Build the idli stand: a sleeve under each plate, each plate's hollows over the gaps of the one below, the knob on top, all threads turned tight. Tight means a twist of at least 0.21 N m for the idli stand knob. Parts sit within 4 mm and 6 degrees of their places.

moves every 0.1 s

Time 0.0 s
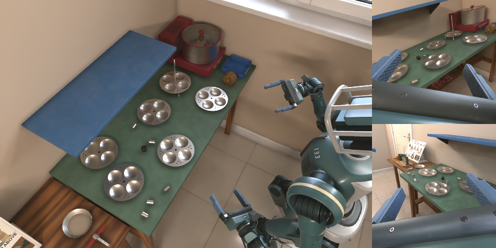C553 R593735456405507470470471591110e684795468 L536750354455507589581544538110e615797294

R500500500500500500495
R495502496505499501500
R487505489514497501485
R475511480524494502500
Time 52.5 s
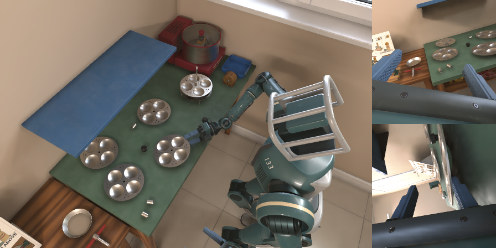C553 R500796438410516459515599507055e602757506 L507750313423507564560544567110e604797290

R500500500500500500460
R500500500500500500460
R500500500500500500460
R500500500500500500467
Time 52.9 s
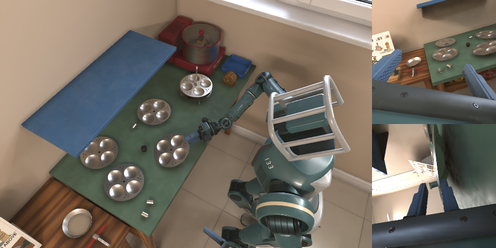C553 R500797438410516459515599507019e602757506 L507750313423507564560544567110e604797290

hold
hold
hold
hold
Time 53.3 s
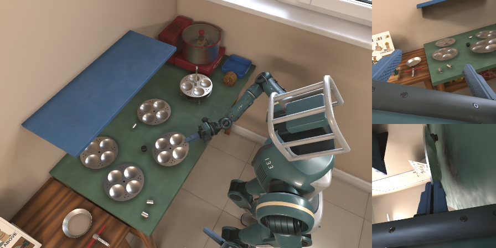C553 R500797438410516459515599507002e602757506 L507750313423507564560544567110e604797290

hold
R501485500
R500469502500502501500
R497460516501510503500
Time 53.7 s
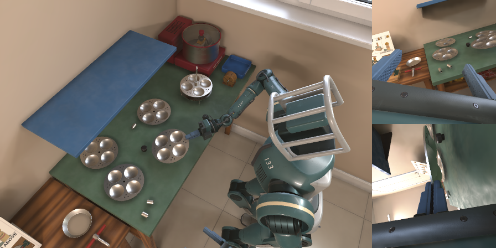C553 R500789439409516461515599507002e603754508 L507750313423507564560544567110e604797290

R496461531503519505500
R497462544504524506500
R499463549504524506500
R500465551503524506500e508485503
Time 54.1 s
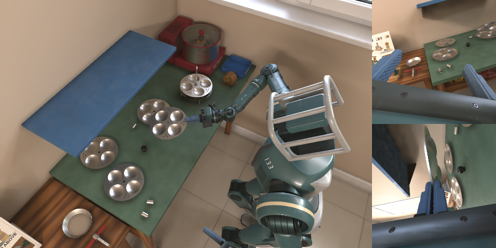C553 R498773457401510494510599508002e607747510 L507750313423507564560544567110e604797290

R502468550502525506500
R505471548501525506500
R508474546501525506500
R510476544501525506500
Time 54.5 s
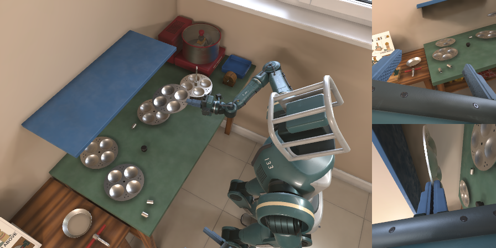C553 R501762477405503530505600507002e608743510 L507750313423507564560544567110e604797290

R512479542500524505500
R514482540500524505500
R517483539500525505500
R519487538499526504500
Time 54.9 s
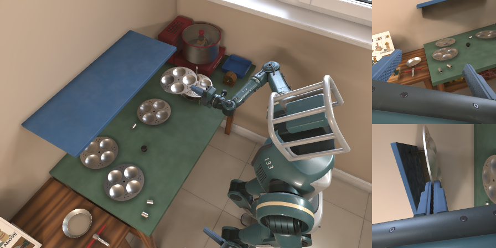C553 R507754494421498562502600506002e607744510 L507750313423507564560544567110e604797290

R521490538498526504500
R524494537498525503500e493498500
R526497537498524502500
R527501536498522502500
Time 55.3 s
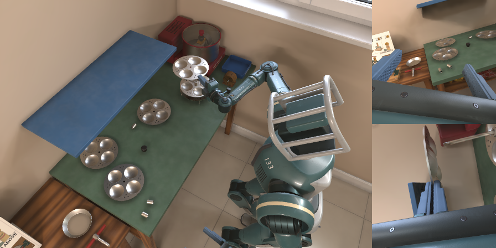C553 R516752510448499586500600502002e604743510 L507750313423507564560544567110e604797290

R525505532499518501500
R515504520500511500500
R506501508500504500500
R500500500
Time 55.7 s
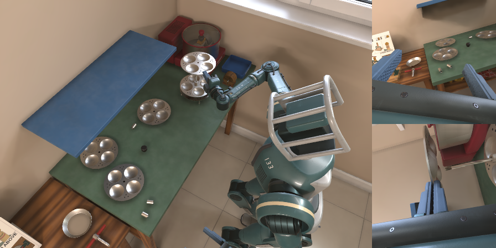C553 R522754517460500592500600500002e605743510 L507750313423507564560544567110e604797290

hold
R499501499
R499506500501497500500
R499511501502495500500
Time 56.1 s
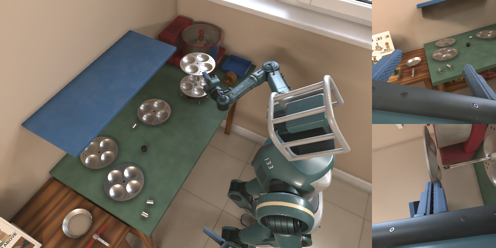C553 R521756517458499591500600501002e606743510 L507750313423507564560544567110e604797290

R499512501502495500500
R499510500
R499508500
R500507500
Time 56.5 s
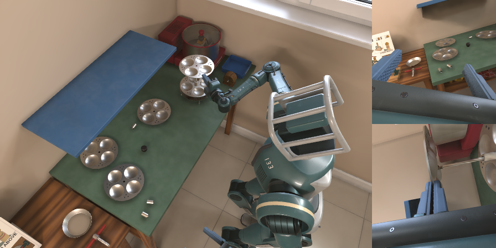C553 R521760517455498589500600502002e607744510 L507750313423507564560544567110e604797290

R500507500
R500506500
R500503500
hold
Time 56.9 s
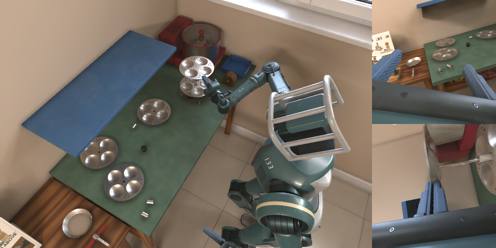C553 R521762517455498589500600502002e607744510 L507750313423507564560544567110e604797290

hold
R500513500
R500528500501501501500
R500537500
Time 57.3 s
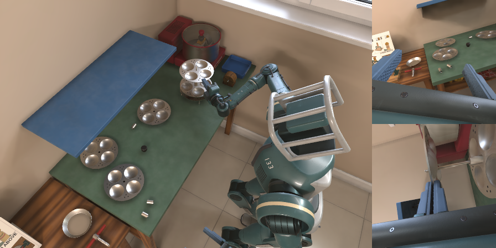C553 R521770517456498590499600502002e606747510 L507750313423507564560544567110e604797290

R500538500
R500538500
R500537500500501499500
R500527500
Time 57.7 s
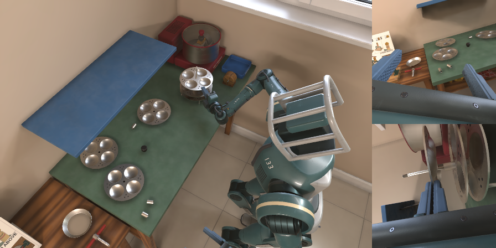C553 R521785517456498590500600502002e603754508 L507750313423507564560544567110e604797290

R500518500500500500518
R500509500
hold
hold
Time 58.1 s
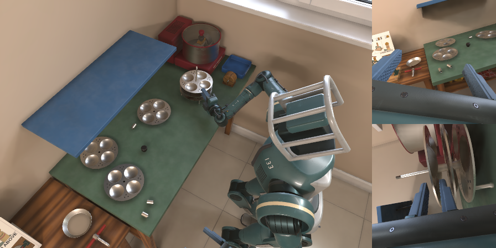C553 R521789517456498590500600502020e602756507 L507750313423507564560544567110e604797290

hold
hold
hold
hold
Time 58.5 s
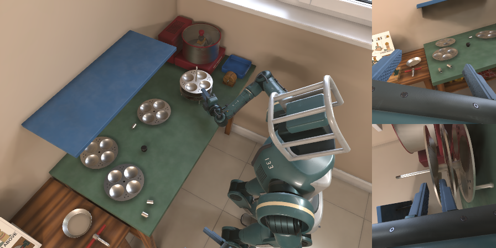C553 R521789517456498590500600502020e602756507 L507750313423507564560544567110e604797290

R506500486e496501499 L499503504494506503500
R512501473501499498500e496502499 L496507509487513505490
R510501472506492488500 L490515517481519508500
R506501481511484477503 L484522525477522510485
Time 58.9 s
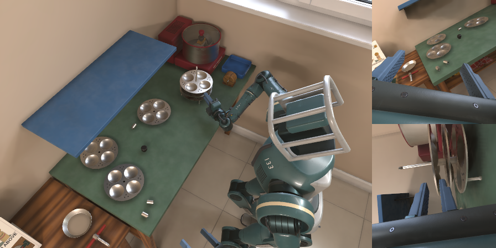C553 R525789509452498588506600505020e602756507 L505753316434513574565558549100e598796284

R504501487514479472500 L479529533474523512500
R504502488514476470503 L475533536473522512488
R505502489514474470500 L473535537472522513500
R506503490513473471505 L472535537472521513488
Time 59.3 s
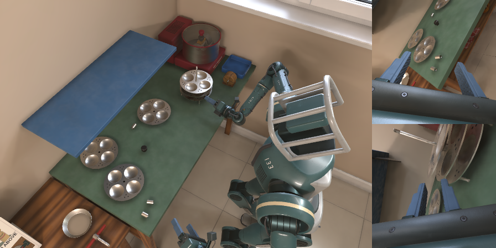C553 R527790503424510564541583537030e615744510 L494768333458537583559581494075e580791274

R508503492513472472500 L472534536472519514500
R511503493513471472505 L472533535471518514488
R514503493513470474500 L473531532470517514500e444481499
R516503493513468475506 L473529529469517514488e444484509
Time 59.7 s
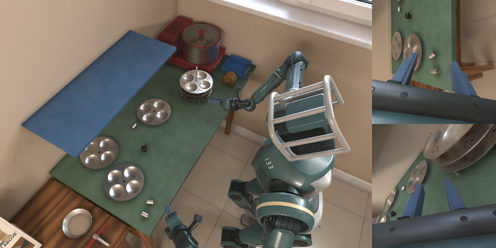C553 R531791500412529537547558566036e632726507 L484780345469559574539579453058e558783269

R519502494513467477500 L474525527469516514500e446487518
R521501495513467479506 L475522525469515514495
R523500495513468481500e532484480 L477520524468514513500
R526500496514470483500e537504479 L478518522468513512500
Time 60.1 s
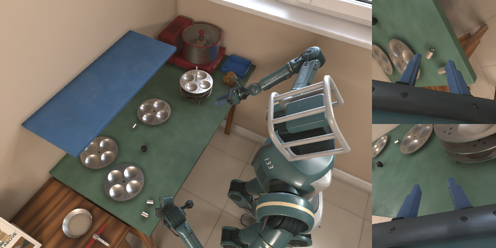C553 R540791498415552503523531592048e645713499 L474791356469582548510554416044e537778279

R529500497515470485500e537515480 L479515520467512511500
R530500498516471488500e530516482 L480512518468511510500
R527499499515474491500 L483509516472509507500
R524499502514479494503 L486508513477507505500
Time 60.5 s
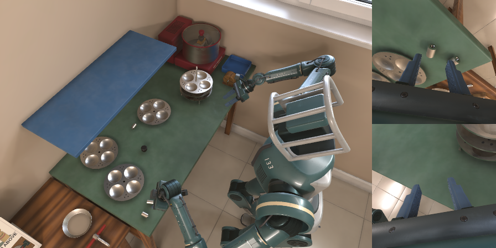C553 R553790498429569484482505598048e658719492 L465796364461591511489507401044e521774295

R514499502509487497500 L492504508487504503500
hold
R500500499
hold
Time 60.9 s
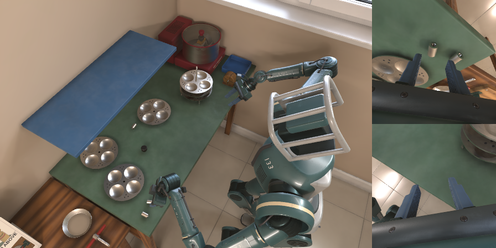C553 R556790499431570482475500597051e660719490 L463797365459591505487500401044e518772300

L500500500
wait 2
L496510501500500500493
L491520503
L490524504
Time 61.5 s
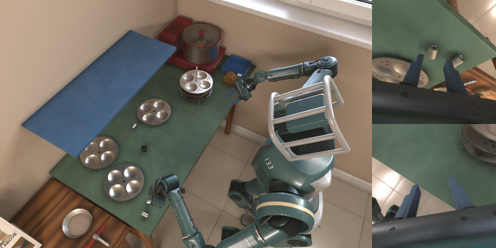C553 R556790499431570483475500597051e660719490 L462801366460591505487500401037e519773300

L492520504
L494517502500499500500
L496514501
L498509500500500500500
